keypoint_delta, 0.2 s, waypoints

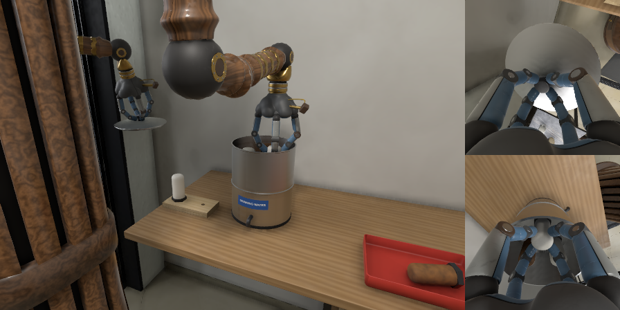R 140 248 838, 0 100 0, -99 0 15, 39, tips 0 -29 178, 28 0 178, 0 30 179, -31 0 179. L -414 197 1173, 5 94 32, 61 23 -76, 27, tips 0 24 176, 23 0 176, 0 -23 176, -23 0 176. Camera 518, 0 31 95, 100 0 0

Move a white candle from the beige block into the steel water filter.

R500499501486501502515501498t500529483i460500473m499457472r542499473 L500500500492496512510503489t500478487i464496474m503535476r538498471
